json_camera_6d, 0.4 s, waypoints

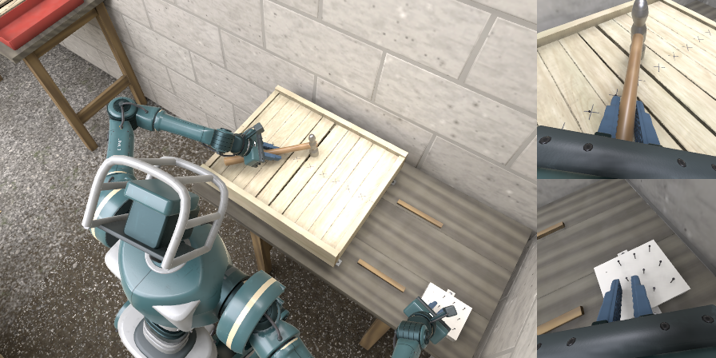R 476 367 1183, 60 -6 80, 62 66 -42, 16. L 25 -83 1372, 77 15 61, 12 92 -37, 21. Base. Camera 1287, -5 -51 -86
{"right": {"position": [0.476, 0.367, 1.183], "rotation": [0.506, -0.746, -0.433, 0.621, 0.663, -0.418], "gripper": 0.016}, "left": {"position": [0.025, -0.083, 1.372], "rotation": [0.621, -0.364, -0.694, 0.120, 0.919, -0.375], "gripper": 0.021}, "base": [0.000, 0.000, 0.000]}

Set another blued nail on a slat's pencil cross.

{"right": {"position": [0.484, 0.371, 1.202], "rotation": [0.512, -0.746, -0.425, 0.613, 0.664, -0.427], "gripper": 0.016}, "left": {"position": [0.026, -0.082, 1.373], "rotation": [0.622, -0.364, -0.694, 0.116, 0.919, -0.378], "gripper": 0.000}, "base": [0.000, 0.000, 0.000]}
